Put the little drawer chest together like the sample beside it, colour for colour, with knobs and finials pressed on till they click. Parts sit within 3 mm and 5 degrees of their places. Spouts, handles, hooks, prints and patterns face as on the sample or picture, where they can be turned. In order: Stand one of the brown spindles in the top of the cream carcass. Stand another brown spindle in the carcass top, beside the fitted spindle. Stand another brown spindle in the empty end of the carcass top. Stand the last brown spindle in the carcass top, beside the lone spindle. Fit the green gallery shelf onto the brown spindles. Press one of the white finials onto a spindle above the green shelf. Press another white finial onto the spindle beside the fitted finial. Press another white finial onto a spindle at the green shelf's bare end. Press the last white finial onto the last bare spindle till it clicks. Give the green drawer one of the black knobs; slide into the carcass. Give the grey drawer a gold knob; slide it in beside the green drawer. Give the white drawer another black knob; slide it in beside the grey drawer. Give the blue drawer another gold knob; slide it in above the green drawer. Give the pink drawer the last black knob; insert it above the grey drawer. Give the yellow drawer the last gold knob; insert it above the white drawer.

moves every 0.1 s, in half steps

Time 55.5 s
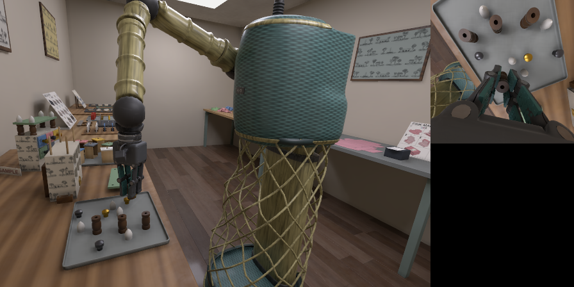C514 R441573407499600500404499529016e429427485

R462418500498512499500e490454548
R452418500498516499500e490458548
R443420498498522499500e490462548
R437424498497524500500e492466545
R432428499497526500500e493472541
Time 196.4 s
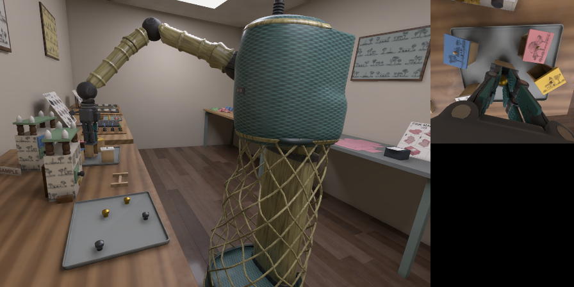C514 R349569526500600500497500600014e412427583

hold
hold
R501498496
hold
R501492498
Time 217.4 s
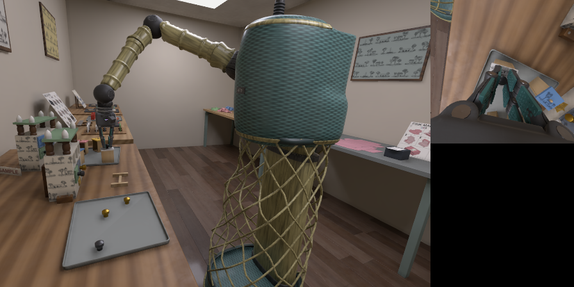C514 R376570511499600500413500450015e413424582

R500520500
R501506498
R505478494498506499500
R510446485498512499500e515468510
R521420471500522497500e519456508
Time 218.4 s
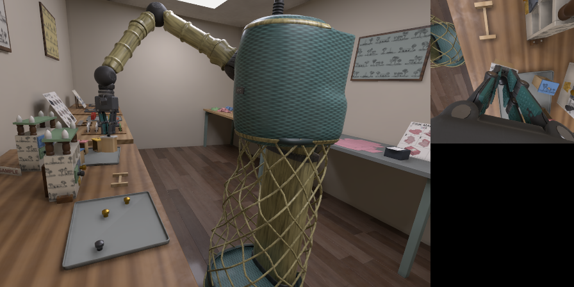C514 R387551494504599489401506510015e419409579

R539506444480576489500
R536514449479576491500
R532520454481576492500
R528524456480576489500
R527524460480576489500
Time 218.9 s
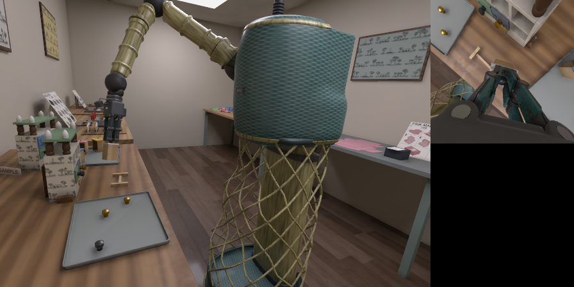C514 R396556480499595469432522570015e421402563

R522524466479576491500
R519524469476574491500
R520524472475574490500
R516522477475574490500
R513522480472572490500
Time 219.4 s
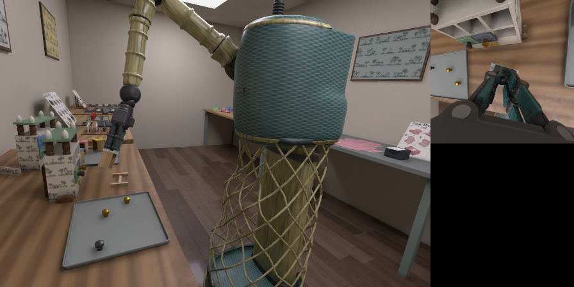C514 R401562473480587455496545589015e425397536

R514522483469570491500e486530466
R511520486466570491500e476540488
R510520490462568490500e465554515
R509518492458566492500
R508518493455564492500
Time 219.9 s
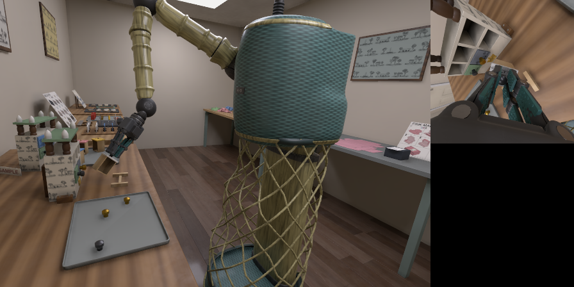C514 R403567470458575449546566559015e418409535

R508516496452560493500
R507514498451558494500e447612576
R506512499448554494500e454620571
R506512499447550496500
R506512499447546496500
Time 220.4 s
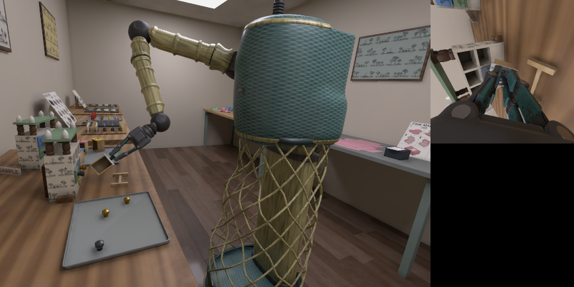C514 R404570470433554449566575493015e405438553

R506510502446542497500
R505508504444538499500
R506508502444536499500
R507508501442534499500
R506510502439530500500e504612524
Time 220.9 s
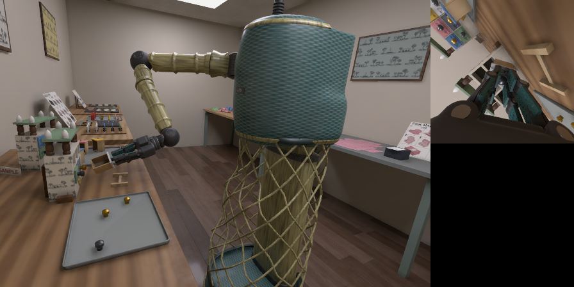C514 R406573471415529457552550431015e402471565

R503510502436524503500e510608513
R496510499437520506500
R488508496439514505500
R479506491449508506500
R473504489462504506500
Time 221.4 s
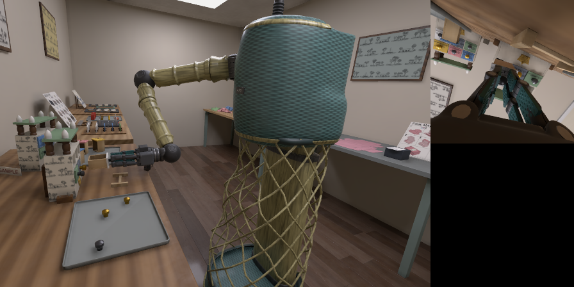C514 R402576471408504462539508408015e405495569

R475502490476502504500
R481502492488500503500
R491500495
hold
R501498498500500500500
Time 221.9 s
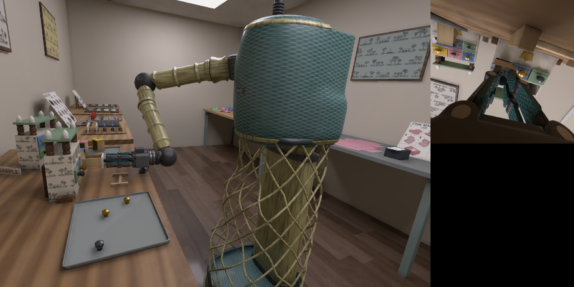C514 R399576470408499462538501408015e405498569

hold
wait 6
R496500499500498500500
R490500497498496499500
R487500494498496499500
R485500496500496500500
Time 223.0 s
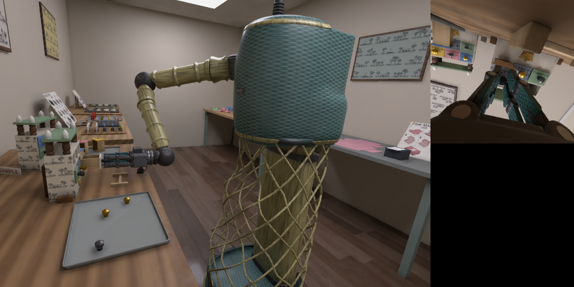C514 R397576469409499460540500409015e405497570

R485500496
R487500494
R488500493
R491500495
R495500496
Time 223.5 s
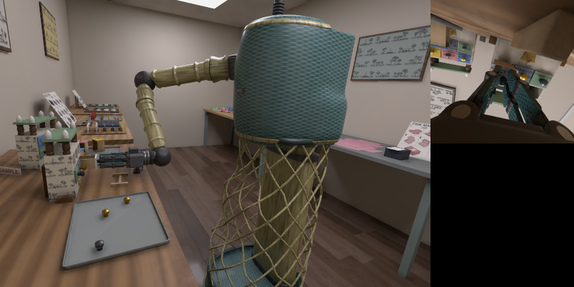C514 R393576468409499459541500409015e405496570

hold
hold
hold
R491498495
R479498491
R468500485
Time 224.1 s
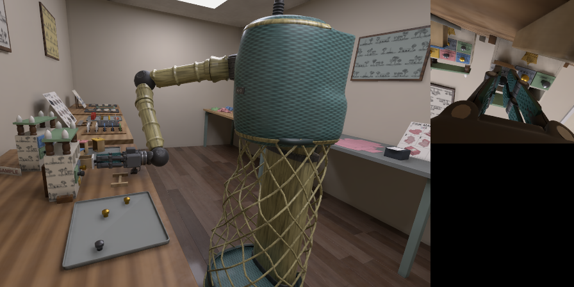C514 R390576466409499459541500409015e405495570

R461500482
R459498480
R465498483
R474498487
R483500492
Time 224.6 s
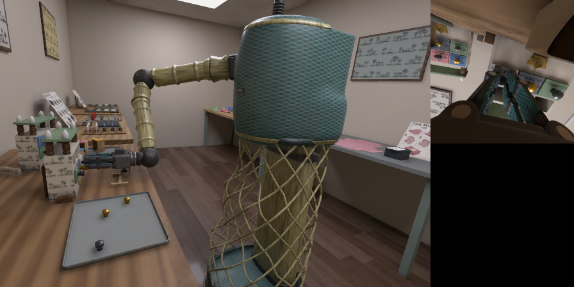C514 R381576462409499459541500409015e404494567

R493500497
hold
hold
hold
R494500498500502500519
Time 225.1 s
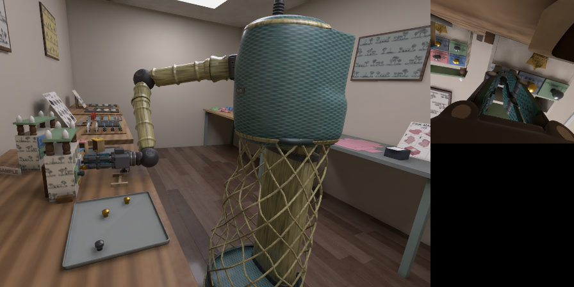C514 R381576462409499458542500409015e404494568

hold
hold
hold
R506498502
R513500506
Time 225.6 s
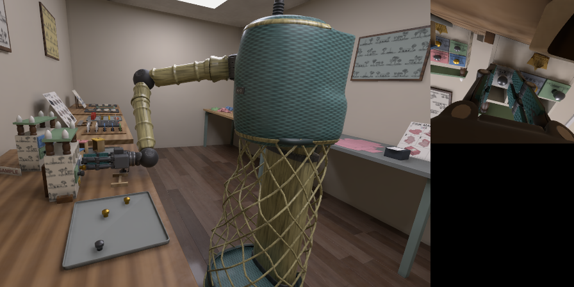C514 R380576462409499459541500409034e404494567

R525500507502498501500
R539496508503492500500
R550492502508484499500
R553488491514476498500
R547486479518468497500e492442504
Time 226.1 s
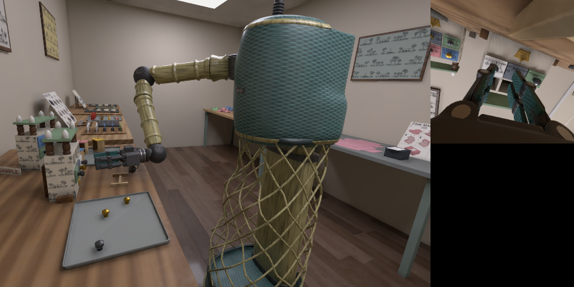C514 R391575463414503449551505414034e404490570

R536484468521460493500
R528486461521454493500
R524488460522452492500
R524490460522452492500
R522490459523452493500
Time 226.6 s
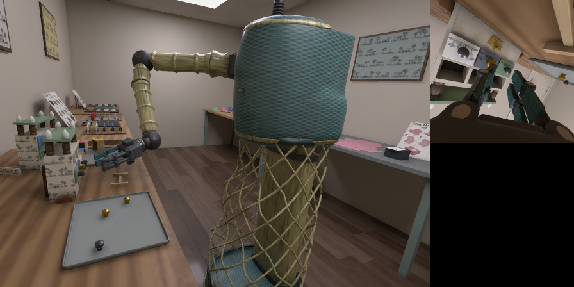C514 R399571453442519421581515444034e403470570

R525492459525452494500
R527494457525452494500
R529496457527452496500e503428467
R531496458530454498500
R531496458532456502500
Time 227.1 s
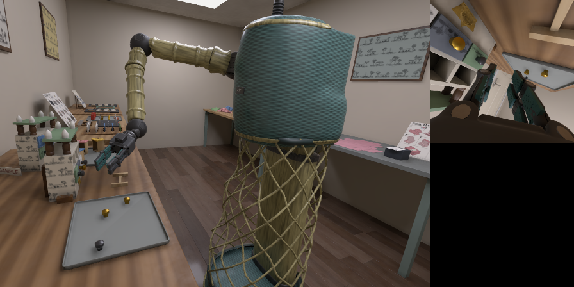C514 R408570440484544411598520492034e403451563

R534498461533458503500
R536498462533458506500
R536500465537460509500
R533500468537462512500
R535498469536464513500
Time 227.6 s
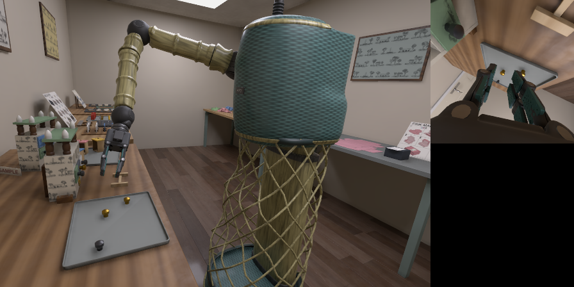C514 R417570430510570429591523536034e405439549

R535498472537466514500
R531498474539468516500e517464424
R533498475539468516500
R530498475539470518500
R532498477538470520500
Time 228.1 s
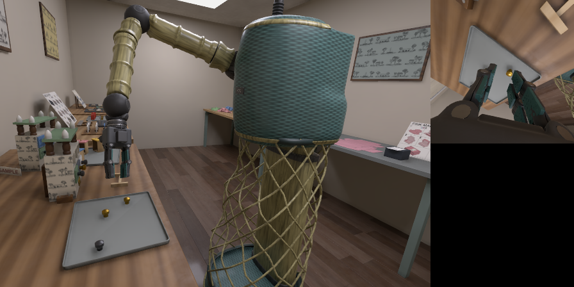C514 R426570423514592462571517568034e410429528

R533500478538470520500e544462387
R532504479537470522500e546474391
R528514481533472519500
R525524484529474515500
R520530488521480512500
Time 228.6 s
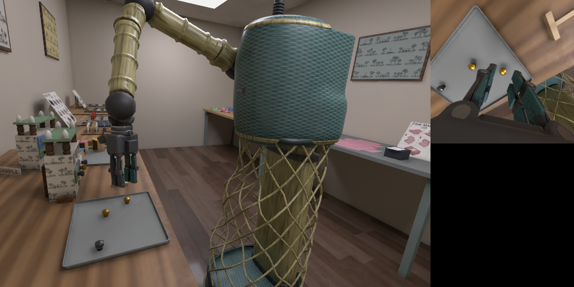C514 R433574418503600494549503587034e422424500

R513528493515486510500
R507520498508492506500
R503512500503496502500
hold
hold
hold
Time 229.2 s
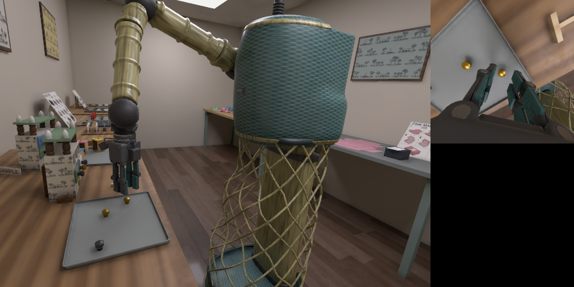C514 R435578418500600500544500590034e426426491

hold
hold
R501512498
R501526498e496520492
R501536498e496528489
R498538499e498528486
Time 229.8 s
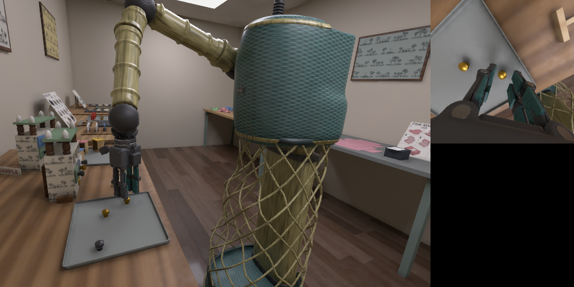C514 R435581417500600500544500590034e425429489

R500532500e500522487
R502520501e499514492
R503510500
hold
hold
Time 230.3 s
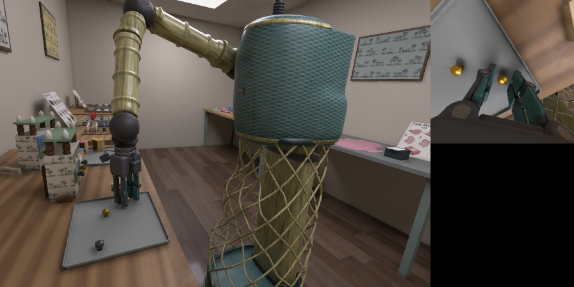C514 R435588417500600500544500590034e425433487

hold
R500498500500498500466
hold
hold
R500500500
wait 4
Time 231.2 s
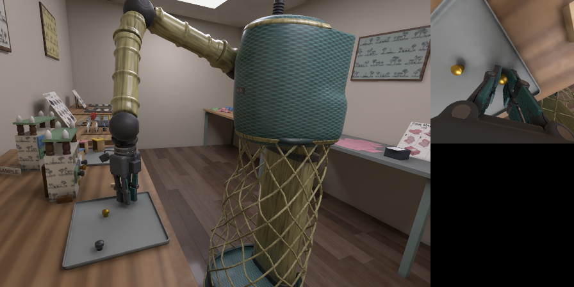C514 R435587417500600500543500590016e425433487

R500492500
R500482500
R500464503500502500500
R498446509e500460526
R491432521502504501500e499448540
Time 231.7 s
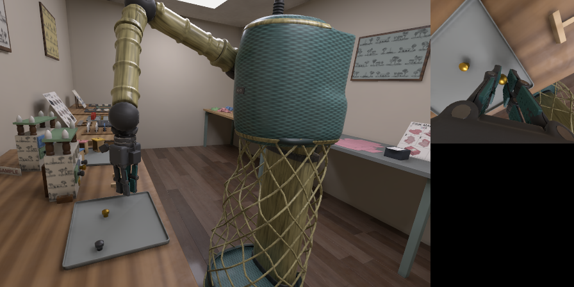C514 R434578419500600500544500590016e425427490

R483426535502508501500e498442550
R473432550499510502500e495440560
R463444565499514502500e493442569
R456462577502516501500e491456569
R448476584502518501500e489466571
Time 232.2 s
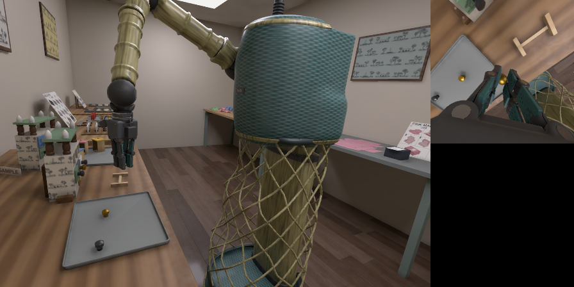C514 R427564433498600500553501585016e424412507

R444488589499520502500e488474570
R444496589499520502500e485480570
R444500589499522502500e486486568
R444504589497522500500e488488570
R443504587497522500500e487494571
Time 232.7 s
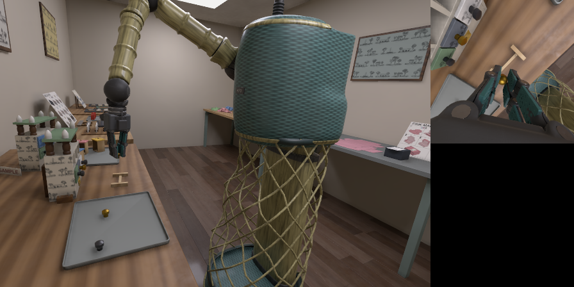C514 R410563460497600497570504571016e421407527

R440500585497522500500e487498574
R437496585497522500500e489498581
R435492581498524499500e489502584
R431488573498526499500e491506582
R425486568498528499500e493510579
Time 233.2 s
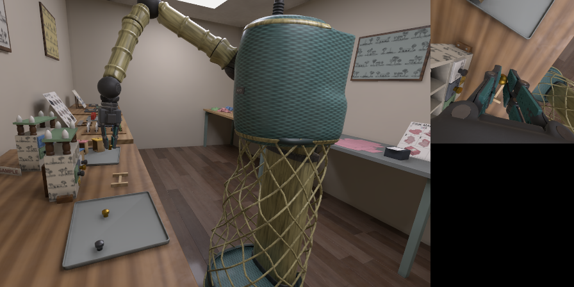C514 R392562482497600495585505553016e417407550

R418484560498530499500e494514572
R415484552500532497500e493518561
R408484544502534497500e492520542
R404484536502534497500e490522528
R402488529503532500500e489524514
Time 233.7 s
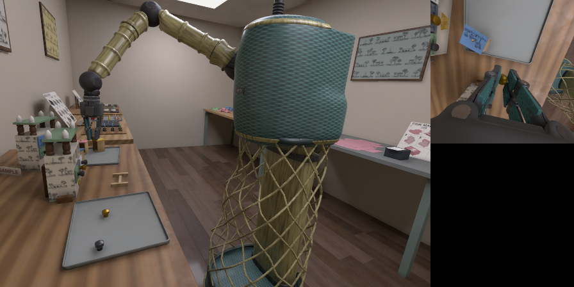C514 R367557495500600496597501524016e415413565

R404494523504530501500e487528500
R414506518504526501500e483536489
R423518513503520500500
R444530509503514500500
R463534504502508501500
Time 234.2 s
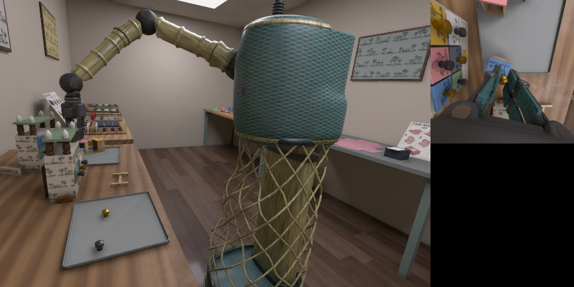C514 R346562500501600500600499504016e411423563

R483526502502504501500
R494516501
R501508498
hold
hold
hold
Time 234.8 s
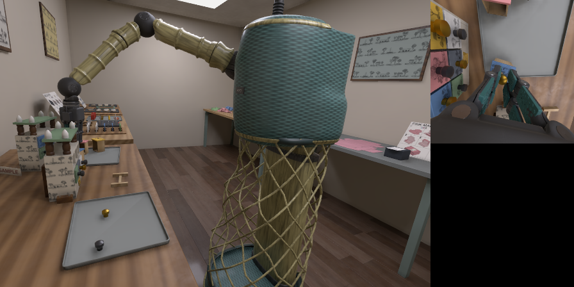C514 R345565500500600500600500503016e409426561

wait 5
R500504500
R500508497
R500512497
R498512499
R500512500
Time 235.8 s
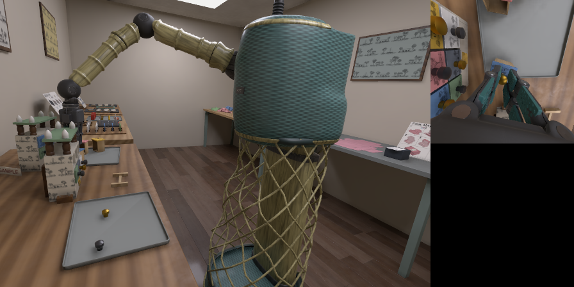C514 R345568500500600500600500503016e408428560

R503512500e496512502
R503510500
R500508500
R501504498
hold
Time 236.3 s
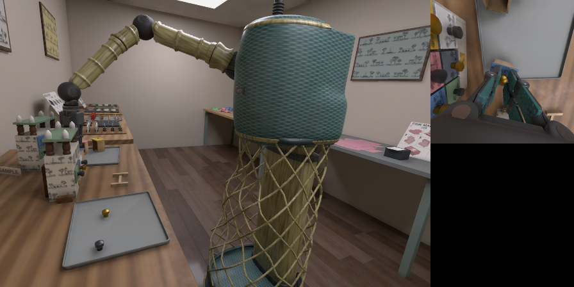C514 R344570500500600500600500503016e408430560

hold
hold
R500506500
R500510500
R501516498
R501522498
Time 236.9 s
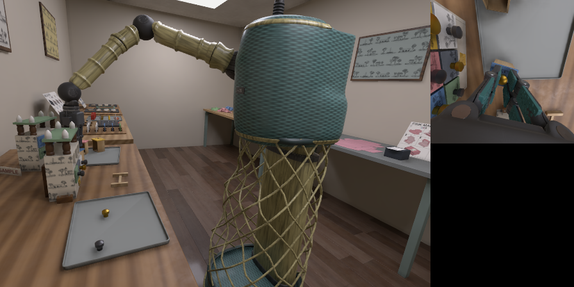C514 R345570500500600500600500503016e408430559

R501526498
R501528498
R501528498
hold
R501526498
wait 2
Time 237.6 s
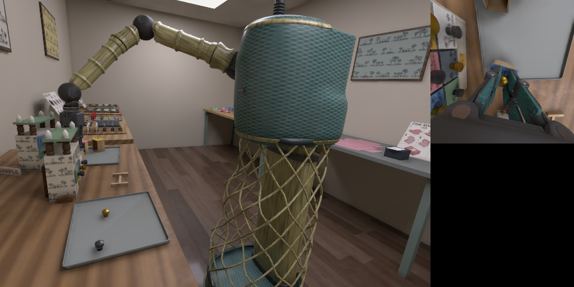C514 R344571500500600500600500503015e408431559

R501520498
R501514498
R501506498
R501496498
R501490498
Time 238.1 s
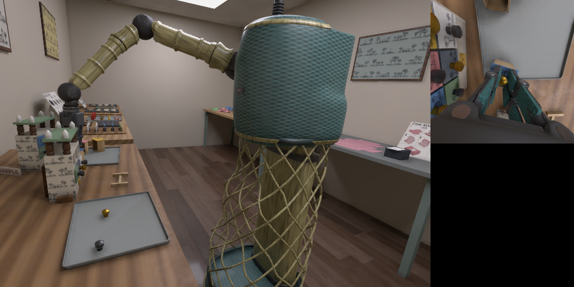C514 R344571500500600500600500503015e408430559

R501486498e502494510
R503490502e501496508
Re501498506
R500500500
hold
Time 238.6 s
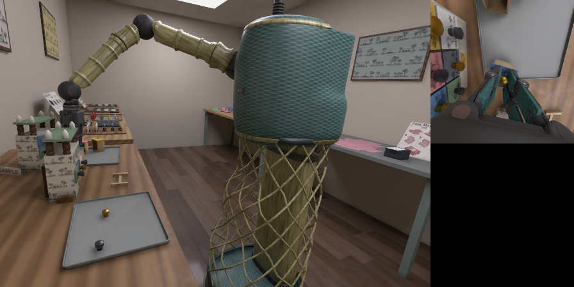C514 R344569500500600500600500503015e408429560

hold
R502498497
hold
hold
hold
R500492500
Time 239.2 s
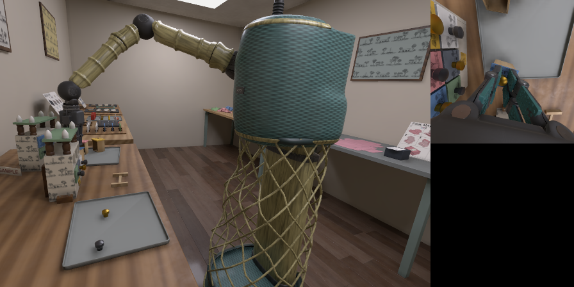C514 R345569500500600500600500503015e408429560

R500480500
R503460500
R507442501499502502500e515464522
R513426503493502502500
R525424507489504501500
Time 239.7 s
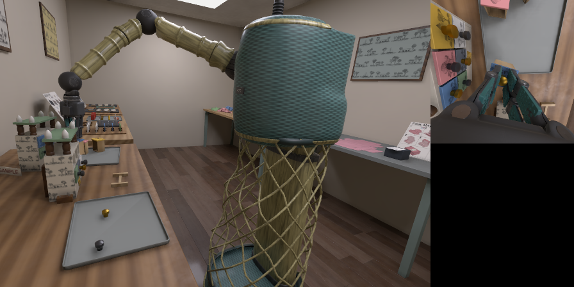C514 R346557500499600498600501503015e412421565

R541434510482506503500
R557452509475508506500e534462592
R567472505468508505500
R572490503465506505500
R572508499464506507500
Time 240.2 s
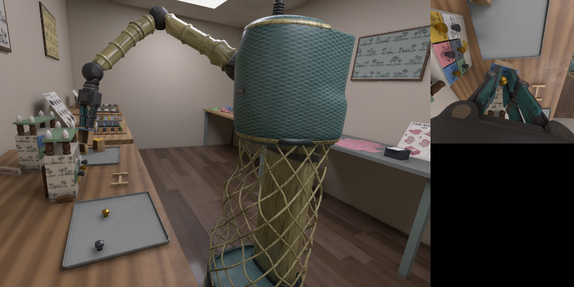C514 R361546502493596474600506495015e421411588

R575518493464506507500e520516580
R573524489464506507500
R573530489462506506500
R572534486462506506500
R572536483462506506500
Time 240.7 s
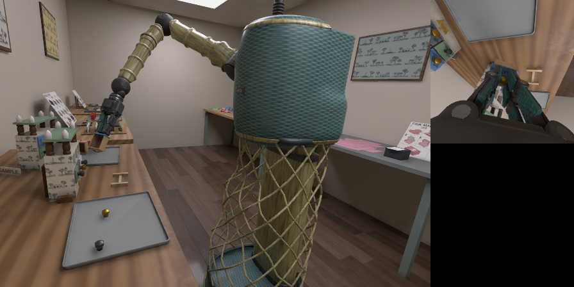C514 R379552499485583446599510487015e424416603

R572536478464508507500
R569534471465510505500e478538490
R566530463465512505500e471548482
R561526459466514504500e468558479
R554522451468518505500
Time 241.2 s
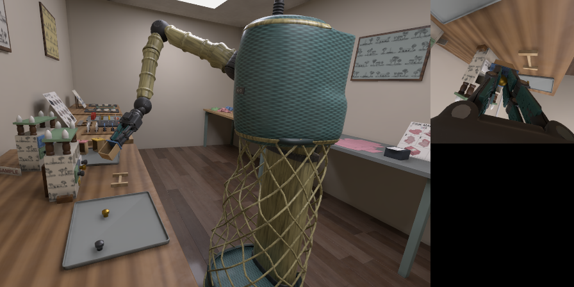C514 R399561491473557423596508472015e418426600

R547516445471522507500
R537510440474524507500
R532506438477526510500e461570440
R528504443478530511500e462574429
R524502445480530512500e466578427
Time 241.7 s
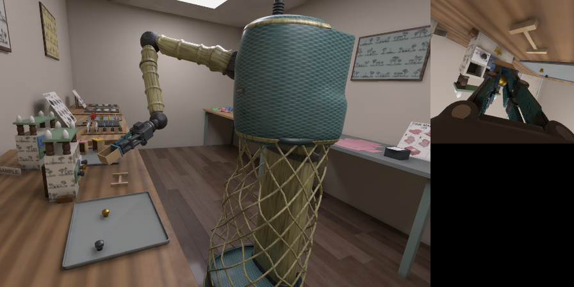C514 R408563476450536421585506448015e408445584

R522502443481530511500e472586423
R519500444483532512500
R519500444484532513500
R519500444484532513500
R518500443483532515500
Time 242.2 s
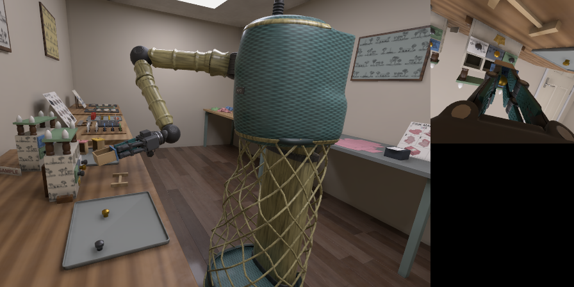C514 R413563461425518436565505425015e402468563

R516500441484532513500
R512502438486530512500
R502502437488526511500e510564411
R490502446491518508500
R481500457493512505500
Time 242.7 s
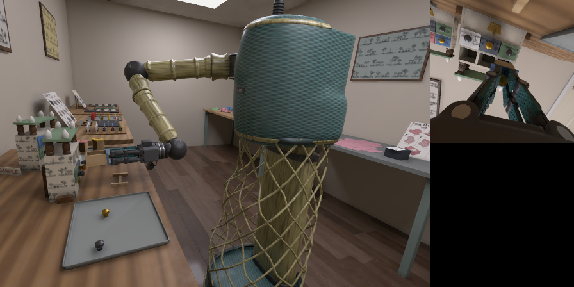C514 R413563446410503457543501410015e403487541

R480500474498508503500
R486500486499502502500
R492500494
hold
hold
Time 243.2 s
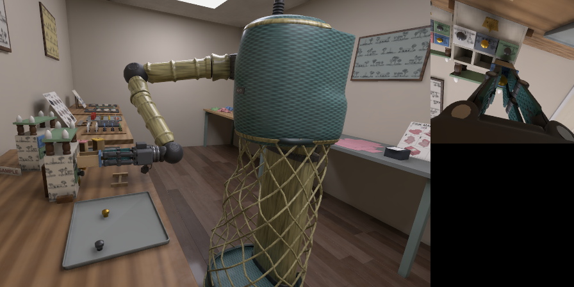C514 R410563442409501459541500409015e403489538

hold
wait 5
R496498499
R493498497
R489500494
R488500493
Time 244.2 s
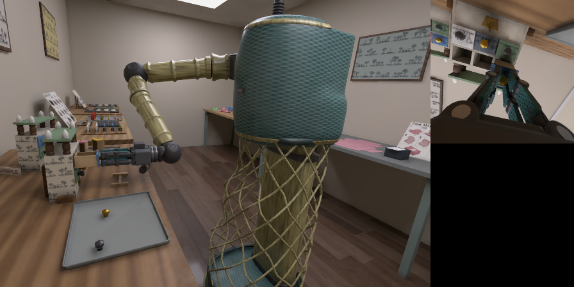C514 R408563441409501459541500409015e403488538

R487500494
R488500496
R491500495
R494498495
R495498496
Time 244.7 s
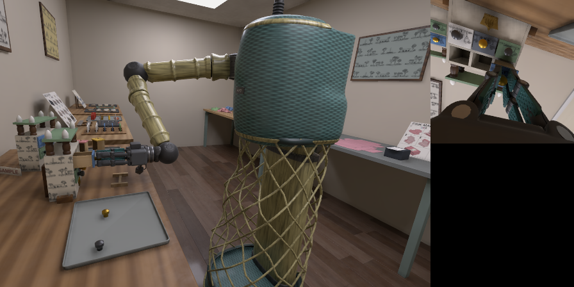C514 R405563440409501459541500409015e403487538

hold
hold
hold
R493500497
R482500491
R467500484
